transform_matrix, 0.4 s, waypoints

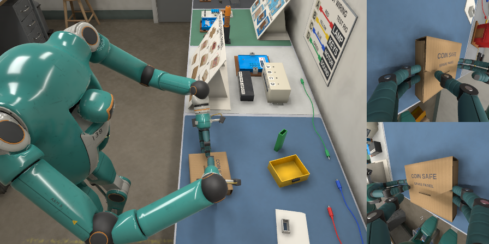R 518 -60 71, -5 64 -76, 13 -75 -65, 97, tips 0 -57 146, 12 56 146, -12 58 146. L 494 64 40, 20 -65 -73, 15 -72 68, 27, tips 0 22 146, 12 -21 146, -12 -22 147. Base. Camera 534 -596 881, -13 69 -72, 99 15 -3
right matrix: 0.991 0.126 -0.054 0.518 0.131 -0.754 0.644 -0.060 0.040 -0.645 -0.763 0.071; gripper: 0.097; thumb: 0.000 -0.057 0.146; index: 0.012 0.056 0.146; middle: -0.012 0.058 0.146
left matrix: 0.969 0.145 0.200 0.494 0.242 -0.722 -0.648 0.064 0.050 0.676 -0.735 0.040; gripper: 0.027; thumb: 0.000 0.022 0.146; index: 0.012 -0.021 0.146; middle: -0.012 -0.022 0.147
base: 0.000 0.000 0.000

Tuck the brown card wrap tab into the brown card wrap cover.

right matrix: 0.991 0.125 -0.055 0.518 0.130 -0.751 0.647 -0.059 0.039 -0.648 -0.761 0.071; gripper: 0.094; thumb: 0.000 -0.057 0.145; index: 0.012 0.056 0.147; middle: -0.012 0.052 0.147
left matrix: 0.969 0.145 0.200 0.494 0.242 -0.720 -0.650 0.060 0.050 0.678 -0.733 0.041; gripper: 0.025; index: 0.012 -0.020 0.147; middle: -0.012 -0.018 0.147
